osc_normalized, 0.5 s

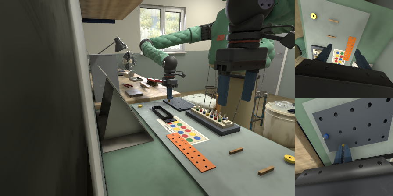R 705 10 911, 0 0 -100, 20 98 0, 5. L 920 514 1072, 0 0 -100, 98 -20 0, 72. Base. Camera 1299 707 1193, -50 -81 -30, -84 54 -3

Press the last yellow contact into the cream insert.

[-0.008, 0.177, 0.365, 0.000, 0.000, 0.000, 1.00, -0.002, -0.003, 0.003, 0.000, 0.000, 0.000, -0.31, 0.000, 0.001, 0.001]
